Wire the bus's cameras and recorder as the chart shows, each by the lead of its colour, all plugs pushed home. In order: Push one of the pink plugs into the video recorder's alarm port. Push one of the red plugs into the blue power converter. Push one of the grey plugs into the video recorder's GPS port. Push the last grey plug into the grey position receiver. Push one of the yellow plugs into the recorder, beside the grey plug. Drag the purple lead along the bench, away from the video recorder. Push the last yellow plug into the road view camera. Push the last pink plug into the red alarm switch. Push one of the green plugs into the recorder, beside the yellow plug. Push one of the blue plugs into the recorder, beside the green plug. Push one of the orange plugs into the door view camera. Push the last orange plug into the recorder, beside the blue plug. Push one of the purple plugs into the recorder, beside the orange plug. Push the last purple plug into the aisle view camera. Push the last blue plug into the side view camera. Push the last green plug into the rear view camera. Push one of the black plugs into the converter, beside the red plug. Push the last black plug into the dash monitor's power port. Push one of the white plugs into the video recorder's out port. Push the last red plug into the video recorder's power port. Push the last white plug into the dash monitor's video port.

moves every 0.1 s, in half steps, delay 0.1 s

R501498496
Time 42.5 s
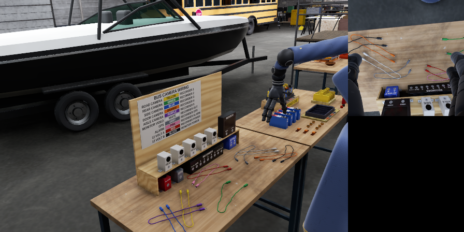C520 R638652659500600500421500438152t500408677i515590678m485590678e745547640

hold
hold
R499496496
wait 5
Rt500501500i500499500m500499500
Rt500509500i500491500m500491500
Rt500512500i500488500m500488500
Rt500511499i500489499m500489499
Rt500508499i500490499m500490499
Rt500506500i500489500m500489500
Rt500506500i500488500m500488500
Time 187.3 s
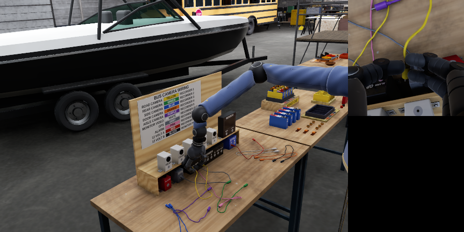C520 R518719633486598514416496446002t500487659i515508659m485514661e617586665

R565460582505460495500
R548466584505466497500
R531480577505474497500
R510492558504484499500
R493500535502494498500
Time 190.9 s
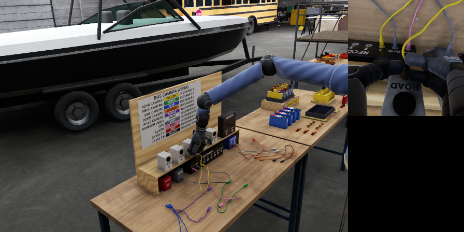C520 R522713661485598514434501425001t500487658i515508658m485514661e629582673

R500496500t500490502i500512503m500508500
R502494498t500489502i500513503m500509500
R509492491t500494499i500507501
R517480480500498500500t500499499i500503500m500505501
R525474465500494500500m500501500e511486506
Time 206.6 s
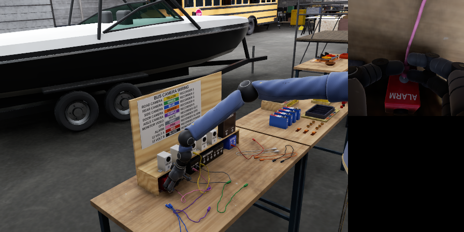C520 R482743618469592523439500421003t500486657i515511659m485512660e594609640

R501492496490508486500
R501490496488508484500
R501490496486508484500
R500490498486508486500
R500492498488508486500
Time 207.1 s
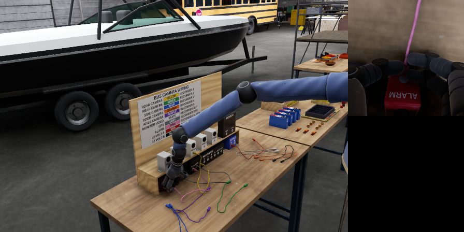C520 R482742617483597515434500425003t500486657i515511660m485512660e590609635

R500492498492506489500
R500494498495504493500
hold
hold
R498496502
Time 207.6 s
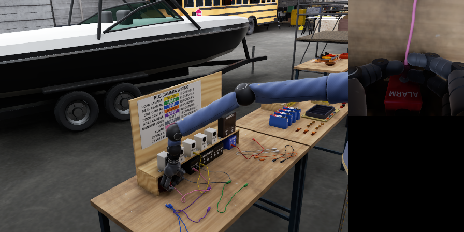C520 R482741617490599510431500427003t500486657i515511660m485512660e588610632

R495496505
R491496509
R488496512
R488494512
R488494514
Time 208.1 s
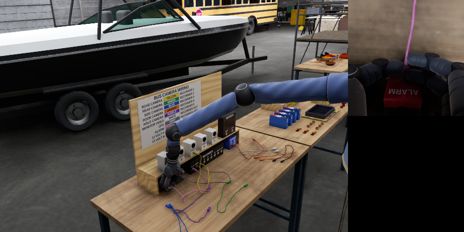C520 R481742618490599510431500427003t500486658i515511660m485512660e587611630

R486494514e485500478
R483494516
hold
hold
R490494511
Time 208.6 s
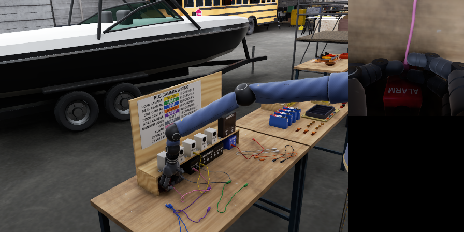C520 R480742619489599510432500427003t500485658i515511660m485512660e586610629

R497494506
R499494504
R502494502
hold
hold
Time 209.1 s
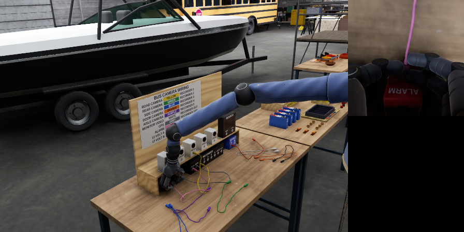C520 R480742619489599510432500427003t500486657i515511660m485512660e587610630

R503494496500500500500
hold
hold
hold
Rt500513493i500489494m500487494
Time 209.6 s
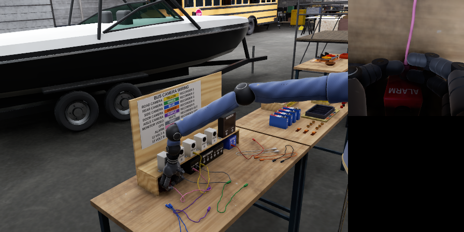C520 R480742619489599510432500427003t500485658i515511660m485512660e587609631

R502494498t500510494i500493495m500491495
R502494500t500501499i500502499m500500498
Rt500493500i500509500m500508499
R500494500500502500500t500491501i500510500m500509500
Rt500492501i500509500m500509500
R498494498t500497501i500504501m500508501
Ri500501500m500508501
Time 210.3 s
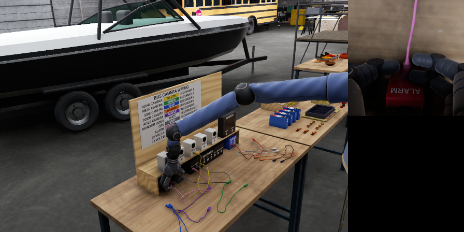C520 R481742619489599510431500427020t500477658i515521660m485518659e587610631

Rm500508502
Rm500508502
Rm500508502
R497494495500500500500
Rm500508503
R499494494m500508503
R501494492
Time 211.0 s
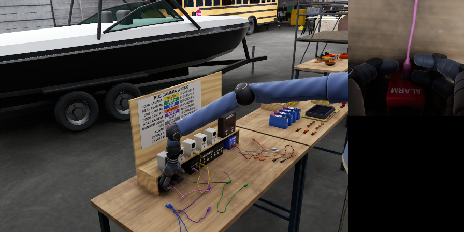C520 R481741619489599510431500427022t500477659i515522660m485522660e587610631

R503496492
hold
Rm500499500
Rm500495499
Rm500494499
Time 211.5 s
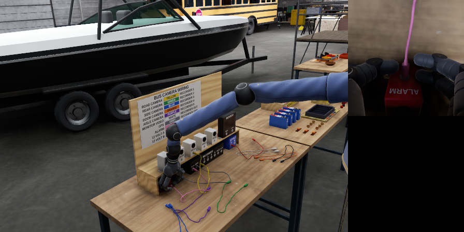C520 R481741618489599510431500427024t500477659i515522660m485526661e587609631

Rm500496499
hold
hold
R503498494
R503498492
hold
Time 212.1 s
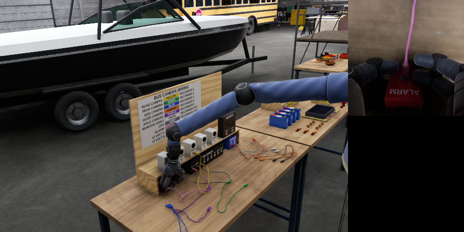C520 R481742618489599510431500427023t500477659i515522660m485522660e587610631

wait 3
Rt500504499i500495500m500495499
hold
R503496496t500504500i500495500m500495500
Rt500503500i500495500m500495500
Rt500503500m500495500
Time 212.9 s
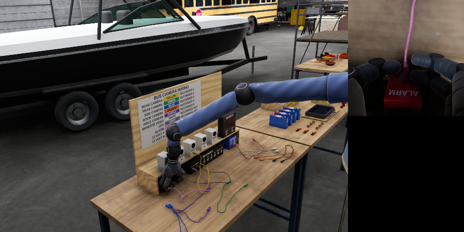C520 R481741618489599510431500427013t500481658i515516660m485517660e587610631

Rt500503500m500497500
Rt500500499i500500499m500500499
Rt500503497i500498498m500498498
Rt500506496i500495497m500495497
Rt500508495i500494497m500494497
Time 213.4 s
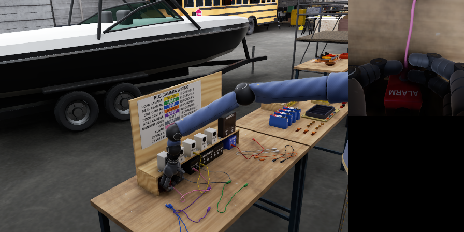C520 R481742618489599510431500427006t500484657i515512658m485513659e587610631

Rt500507496i500494498m500493497
Rt500507497m500493498
Ri500497499
Rt500506497i500497499m500494498
Rt500505498i500498500m500495498
Rt500504499m500496499
Rt500503499i500499500
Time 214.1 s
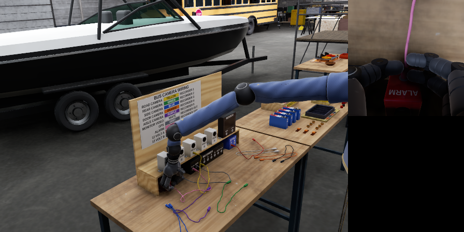C520 R481741618489599510431500427004t500485658i515509659m485513660e587609631

Rt500502499m500497499
Rt500502499i500500501
Rt500501500m500498500
hold
hold
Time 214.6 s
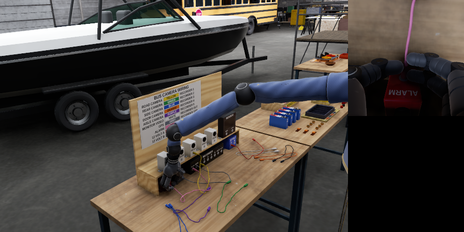C520 R481741618489599510431500427004t500485659i515510660m485512661e587609631

Rt500504499i500498499m500496499
hold
Rt500504498
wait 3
R498498500
R495496503
R493496507
R491496509
R488498510
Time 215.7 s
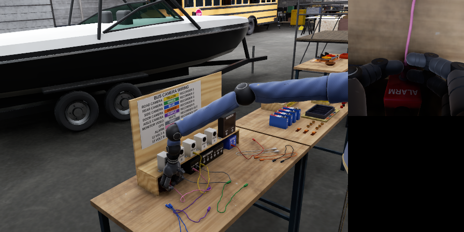C520 R481741618490599510432500427004t500485659i515510660m485512661e587610630

R488498510t500505498i500497499m500495498
R490498511
R488496510t500506497m500495498
Rt500507496i500497498
hold
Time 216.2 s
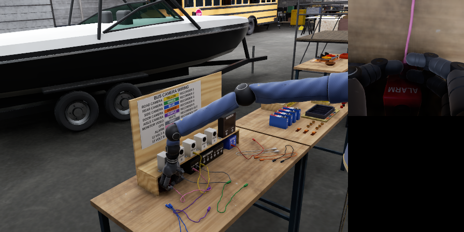C520 R480741618490599510432500427004t500484659i515509660m485511660e586610629

R490496511t500508496i500496498m500494497
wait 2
R493496507t500509495i500495497m500493496
R497496504
R500496502500502500500t500510495i500494497m500492496
R502496500
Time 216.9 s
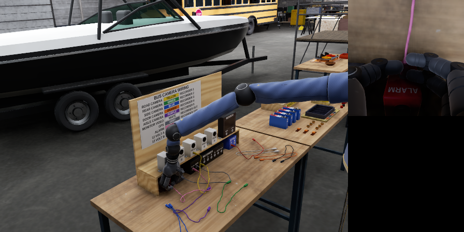C520 R480741618489599510432500427004t500484659i515509659m485512660e587610630

Rt500511494m500491496
hold
Rt500512493i500493496m500490495
hold
R502496498500500500500t500513493i500492496
Rt500513492i500491495m500489494
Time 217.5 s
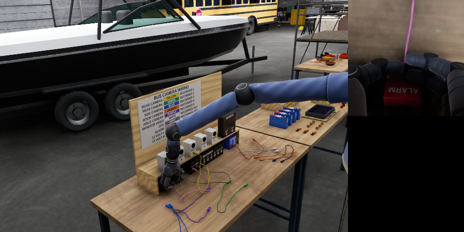C520 R480741618489599510432500427003t500484659i515509659m485512660e587610631

hold
Rt500514491m500488493
Ri500490494m500487493
Rt500511493i500494496m500491495
R500496500500502500500t500502497i500503499m500500498
Rt500494499i500511500m500508499
Rt500492500i500512501m500510500
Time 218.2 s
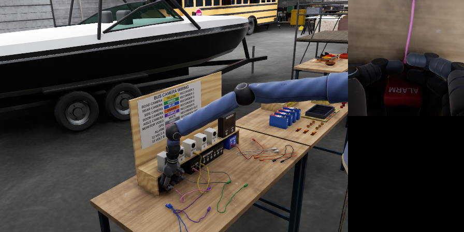C520 R480741619489599510431500427007t500484658i515513659m485513659e587610630

Rt500492501i500510501m500510500
Rt500496501i500504501m500510502
Rt500499500m500510502
Rm500510502
hold
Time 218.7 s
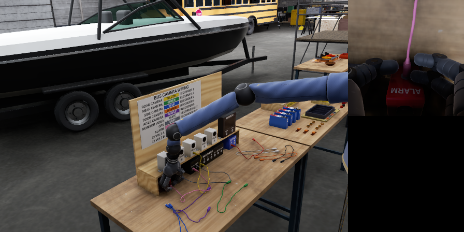C520 R481741619489599510431500428022t500477658i515522660m485520659e587610631

Rm500509503
R499494496
hold
R501496494
R505496491
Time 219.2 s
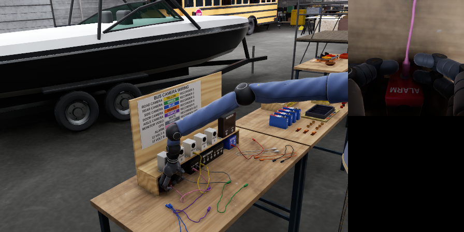C520 R481741619489599510431500428024t500477658i515522660m485524660e587610631

R505496491m500504502
Rm500498500
Rm500495499
Rm500494499
Rm500496499
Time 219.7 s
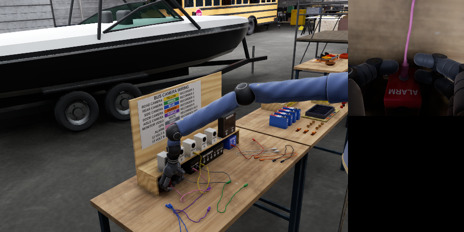C520 R481741618489599510431500428024t500477658i515522660m485524661e587610631

hold
R503496496
R505496495
hold
R503498496
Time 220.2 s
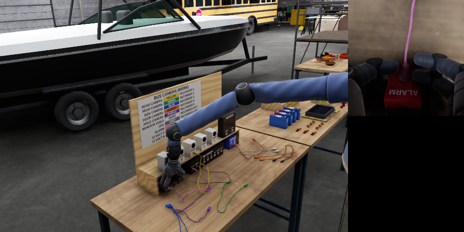C520 R482741617489599510431500428023t500477658i515522660m485522660e588610632

hold
hold
hold
Rt500504500i500495500m500495500
hold
Rt500504500i500495500m500495500
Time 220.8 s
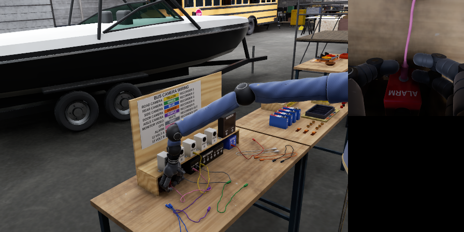C520 R481741617489599510431500428017t500479658i515518660m485519660e587610631

Rt500503500i500495500m500495500
Rt500503500m500496500
Rt500503500
R503496496t500500499i500499499m500499499
Rt500502498i500497498m500497498
Rt500505496i500495497m500495497
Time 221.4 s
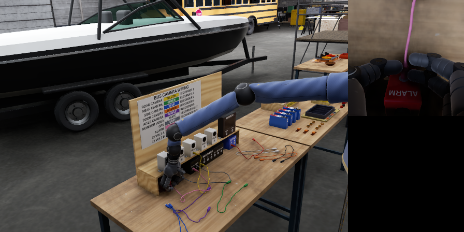C520 R482741617489599510431500428008t500483658i515513659m485513659e587610631

Rt500507496i500494497m500494497
Rt500506498i500496499m500495498
hold
Rt500505498m500495498
Rt500504498i500499500m500495498
Rt500503499i500500501m500496499
Rt500502499
Rt500502500i500501501m500497500
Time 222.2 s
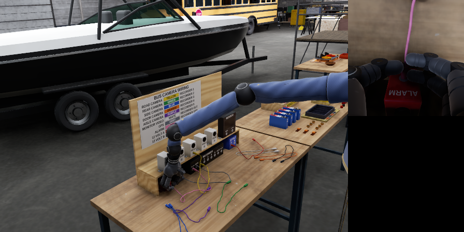C520 R482741617489599510431500428004t500484659i515509659m485512660e587610631

hold
Rt500501500
Rt500504498i500499499m500496498
R502498498t500508495i500495497m500492496
Rt500513493i500491496m500488494
Rt500514492i500492496m500488493
Rt500515492i500492496m500487493
Rt500515491m500486493
hold
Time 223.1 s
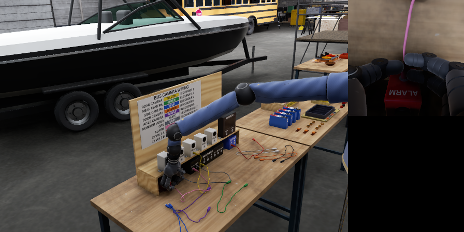C520 R482741617489599510431500428002t500485659i515506658m485512661e588610632

Ri500492495m500485492
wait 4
R498496500
R495496503
R493496507
R488496510
R486494512
R486496510
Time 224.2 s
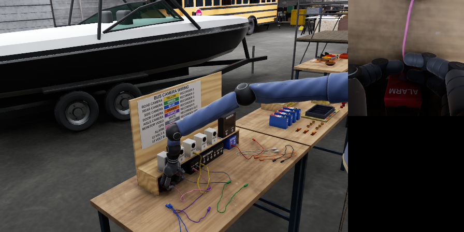C520 R481741618490599510431500427001t500485659i515506658m485512661e587610630

R486496512
R484496514
hold
hold
R490496511
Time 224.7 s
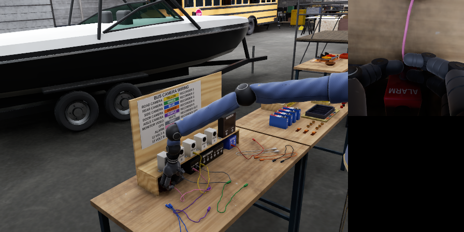C520 R481741618490599510431500427001t500485659i515505658m485512661e586611629

R495494505t500510493i500498498m500491494
R499494504t500500497i500508501m500502498
R500494500t500493500i500512502m500509499
R502494500t500492501i500513503m500510500
R502490498t500492502i500516504
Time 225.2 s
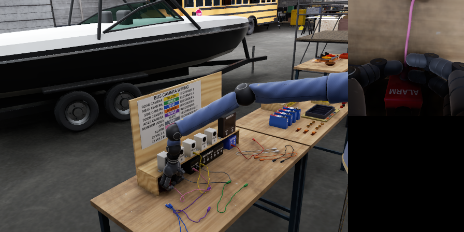C520 R481741618489599510431500427015t500480658i515515659m485519660e587610631

R518480489500502500500t500497500i500508501
R534466479500504500500i500503500m500501500
R560456475500512500500i500499500
R584452478500522500500i500499500e538478556
R601454485498532500500e553480567
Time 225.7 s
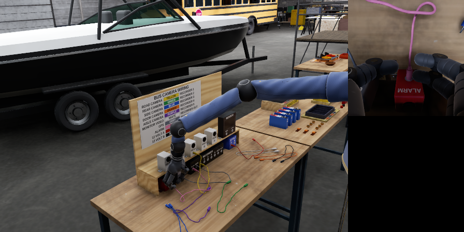C520 R492733614489599511425500434023t500476658i515522660m485522660e594605642

R604460491498540500500e555490563
R609470498498548500500e556498559
R611478504498554500500e557502555
R609482512498556500500e551482550
R609486516498560500500e548472546
